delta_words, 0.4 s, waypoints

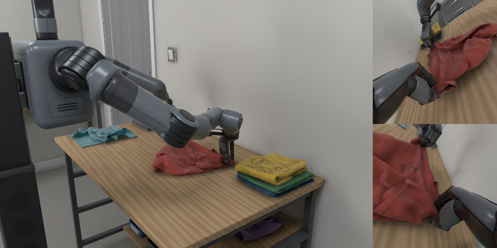R 154 521 1230, 6 100 -1, -2 1 100, 8, tips 17 35 123, 25 61 124, 6 59 125, -13 55 121. L -60 482 1467, 0 100 -1, -85 1 53, 0, tips 15 -39 123, 24 -52 125, 6 -51 126, -13 -48 121. Base. Camera 1335, -1 29 96, 100 2 0

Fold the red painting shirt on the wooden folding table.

R close 1t500500500i500499500m500501500r500501500 L left 9 down 2 away 16t508460477i498524487m500516491r499499500 B500500500
